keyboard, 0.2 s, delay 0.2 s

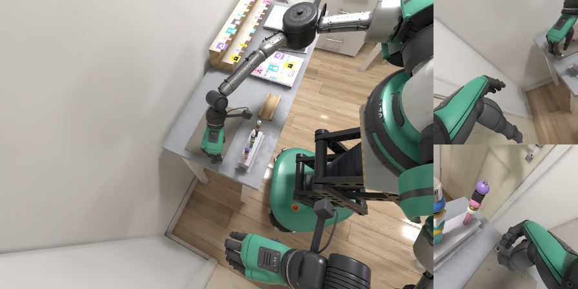R -59 694 258, -1 100 -1, -21 -1 -98, 17, tips 15 30 125, 24 63 125, 6 63 125, -10 40 66, -21 39 59. L 42 521 -38, 0 100 0, 98 0 -22, 96, tips 15 12 123, 21 -106 124, 4 -106 125, -13 -107 122, -28 -104 102. Base. Camera 1537, -9 92 39, 100 10 0

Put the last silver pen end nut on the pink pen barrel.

R> d1 f9 s2 x1
